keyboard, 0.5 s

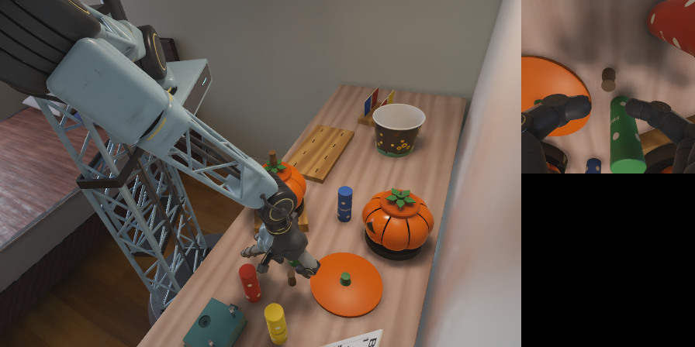R -24 738 499, 7 99 8, -82 1 57, 37, tips 0 -31 158, 30 125 157, 0 29 160, -30 122 159. Base. Camera 818, -9 64 77, 99 14 0

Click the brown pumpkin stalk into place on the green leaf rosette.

> f17
